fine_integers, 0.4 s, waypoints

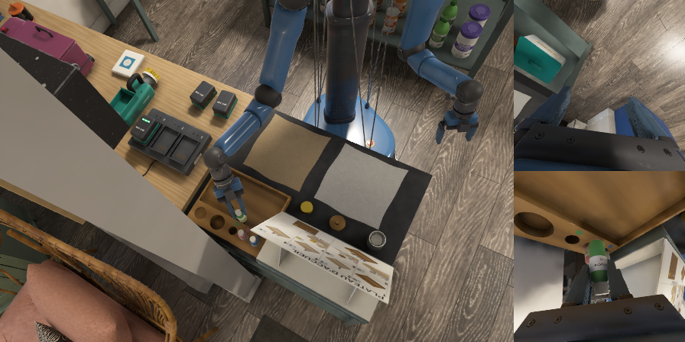R 646 -473 976, 63 22 -74, -32 95 1, 29. L 404 321 916, 26 0 -97, 0 100 0, 94. Base. Camera 1051 -235 2278, -39 -12 -91, 3 99 -14
64650,-47265,97570,-3865,23813,1618,2894,40404,32092,91573,-38,28784,4,9400,0,0,0

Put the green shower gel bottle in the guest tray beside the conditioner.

67895,-51780,95770,-3726,23853,1538,2309,40336,32045,91582,18,28918,5,9400,-13,11,1
